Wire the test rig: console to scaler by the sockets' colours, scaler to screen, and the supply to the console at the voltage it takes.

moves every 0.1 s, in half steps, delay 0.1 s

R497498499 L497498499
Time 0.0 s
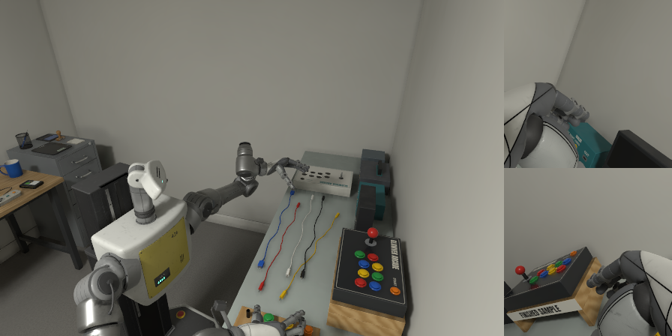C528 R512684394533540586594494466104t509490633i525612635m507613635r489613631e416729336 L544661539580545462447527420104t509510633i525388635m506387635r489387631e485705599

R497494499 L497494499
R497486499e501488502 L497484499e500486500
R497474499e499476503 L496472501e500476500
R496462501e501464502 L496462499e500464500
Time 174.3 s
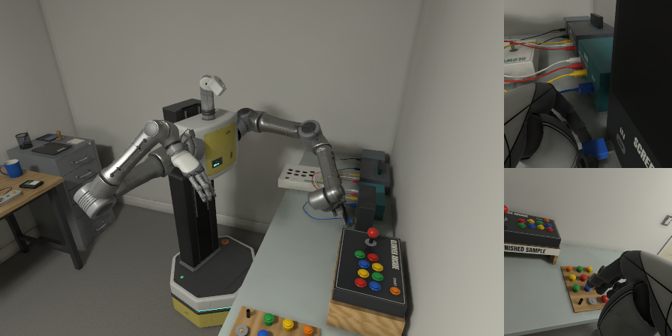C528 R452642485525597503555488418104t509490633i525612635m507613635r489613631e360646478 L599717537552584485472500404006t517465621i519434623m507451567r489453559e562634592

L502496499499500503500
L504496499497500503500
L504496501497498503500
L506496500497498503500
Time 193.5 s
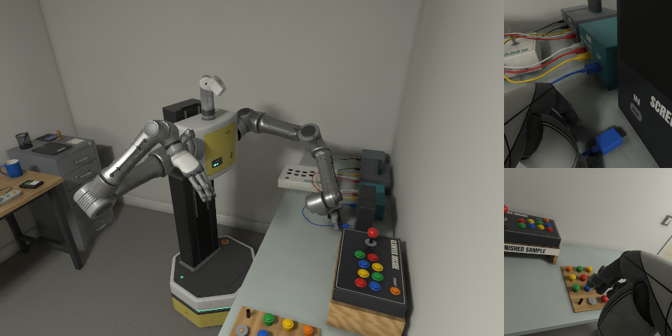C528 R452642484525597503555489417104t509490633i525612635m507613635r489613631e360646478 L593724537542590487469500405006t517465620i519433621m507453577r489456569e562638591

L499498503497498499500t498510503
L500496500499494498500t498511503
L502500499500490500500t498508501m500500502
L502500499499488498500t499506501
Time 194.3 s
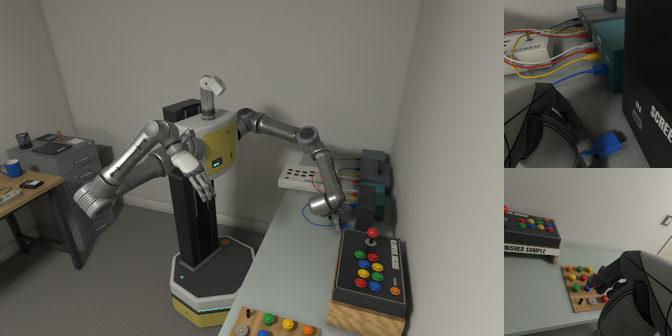C528 R452642485525597503555488417104t509490633i525612635m507613635r489613631e360646478 L593724536545589491481500402019t516475622i517426623m507453580r489456571e560640589

L506502500499488498500
L513502502499490498500t500500501
L515504501501492497500t500499501
L517506500501492497500
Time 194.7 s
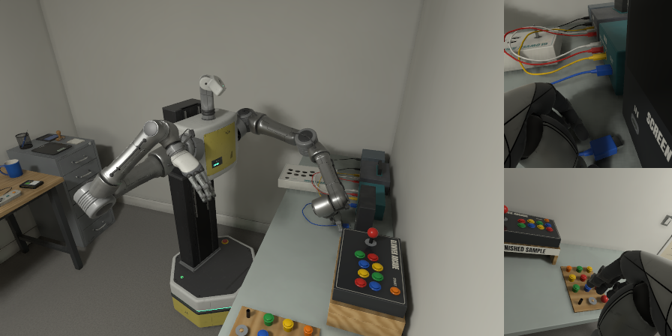C528 R452642485525597503555488417104t509490633i525612635m507613635r489613631e360646478 L595724536546589495489499401019t516474622i517426623m507453580r489456571e558642587

L513508502
L508506504500498500500
L504506505t500499501i500502500
Lt501496500i501504500
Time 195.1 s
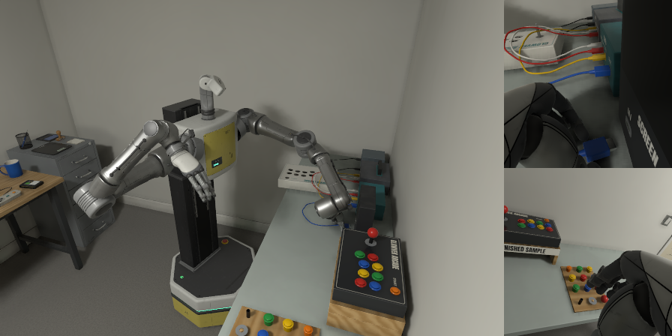C528 R452642485525597503555488417104t509490633i525612635m507613635r489613631e360646478 L597724535547588496492500400016t516472622i517426623m507453580r489456571e556644586

hold
Lt501496500i501504500
Lt501497501i500504501
Lt501497501i500504501
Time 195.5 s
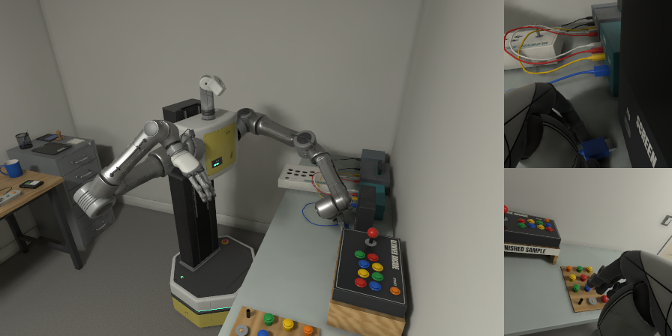C528 R452642485525597503555488418104t509490633i525612635m507613635r489613631e360646478 L597724536547588496492500400010t517469621i519431623m507453580r489456571e556644586

Lt501497501i500504501
Lt500501500i500502500
Lt501490497i502510495m500500498r500500499
Lt502480493i504519490m500500496r500500497
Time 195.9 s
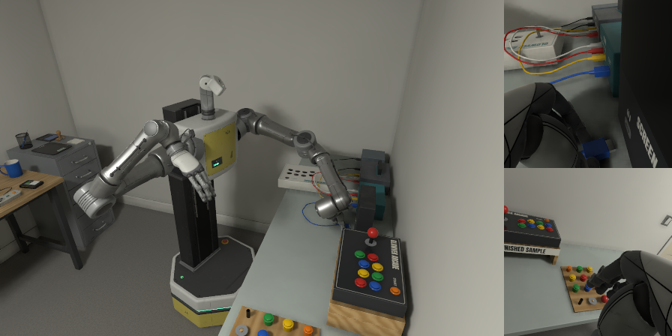C528 R452642485525597503555488418104t509490633i525612635m507613635r489613631e360646478 L597724536547588496492500400008t517467622i519434623m507453580r489456571e556644586

Lt503472489i505524485
Lt502474490m500500496r500500497
Lt503474489i499524485m500500497r500500497
Lt503474489m500500497r500500497
